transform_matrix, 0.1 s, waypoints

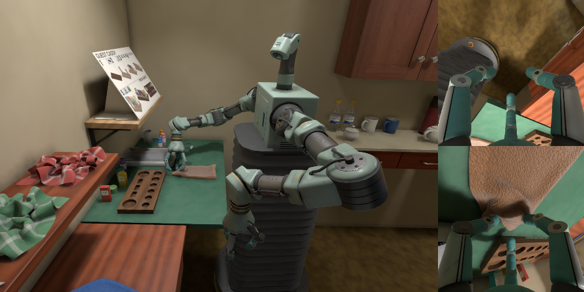R 493 -180 834, 2 43 -90, 5 90 43, 49, tips 0 -32 147, 28 16 147, -28 16 146. L 245 417 904, 0 0 -100, 50 87 0, 60, tips 0 38 146, 33 -19 146, -33 -19 146. Base. Camera 358 964 1511, -7 -90 -43, -100 7 4
right matrix: -0.998 0.054 0.022 0.493 0.058 0.899 0.433 -0.180 0.003 0.434 -0.901 0.834; gripper: 0.049; thumb: 0.000 -0.032 0.147; index: 0.028 0.016 0.147; middle: -0.028 0.016 0.146
left matrix: -0.867 0.497 -0.001 0.245 0.497 0.867 -0.002 0.417 0.000 -0.002 -1.000 0.904; gripper: 0.060; thumb: 0.000 0.038 0.146; index: 0.033 -0.019 0.146; middle: -0.033 -0.019 0.146
base: 0.000 0.000 0.000

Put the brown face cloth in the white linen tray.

right matrix: -0.998 0.055 0.021 0.492 0.059 0.899 0.434 -0.184 0.005 0.435 -0.901 0.833; gripper: 0.050; thumb: 0.000 -0.033 0.147; index: 0.028 0.016 0.146; middle: -0.028 0.017 0.146
left matrix: -0.864 0.503 0.005 0.245 0.503 0.864 0.000 0.416 -0.004 0.003 -1.000 0.905
